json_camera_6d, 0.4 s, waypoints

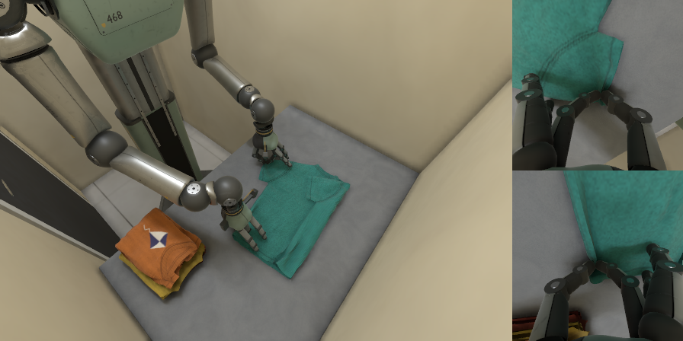R -50 192 799, 9 60 79, 80 42 -42, 0, tips 0 -13 146, 23 78 145, 0 4 148, -23 78 145. L 42 -39 955, 9 66 75, -99 0 12, 0, tips 0 14 145, 23 -89 140, 0 -2 147, -23 -77 145. Base. Camera 785, -2 -57 -82
{"right": {"position": [-0.050, 0.192, 0.799], "rotation": [0.587, -0.675, 0.448, 0.805, 0.423, -0.417], "gripper": 0.000, "thumb": [0.000, -0.013, 0.146], "index": [0.023, 0.078, 0.145], "middle": [0.000, 0.004, 0.148], "ring": [-0.023, 0.078, 0.145]}, "left": {"position": [0.042, -0.039, 0.955], "rotation": [-0.082, 0.756, -0.650, -0.993, -0.003, 0.122], "gripper": 0.000, "thumb": [0.000, 0.014, 0.145], "index": [0.023, -0.089, 0.140], "middle": [0.000, -0.002, 0.147], "ring": [-0.023, -0.077, 0.145]}, "base": [0.000, 0.000, 0.000]}

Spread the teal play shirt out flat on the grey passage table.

{"right": {"position": [-0.048, 0.190, 0.791], "rotation": [0.587, -0.678, 0.442, 0.802, 0.415, -0.429], "gripper": 0.000, "thumb": [0.000, 0.002, 0.139], "index": [0.023, 0.078, 0.145], "middle": [0.000, -0.020, 0.135], "ring": [-0.023, 0.079, 0.145]}, "left": {"position": [0.052, -0.045, 0.932], "rotation": [-0.147, 0.746, -0.650, -0.983, -0.036, 0.181], "gripper": 0.000, "thumb": [0.000, 0.002, 0.140], "index": [0.023, -0.089, 0.140], "middle": [0.000, 0.016, 0.137], "ring": [-0.023, -0.077, 0.146]}, "base": [0.000, 0.000, 0.000]}
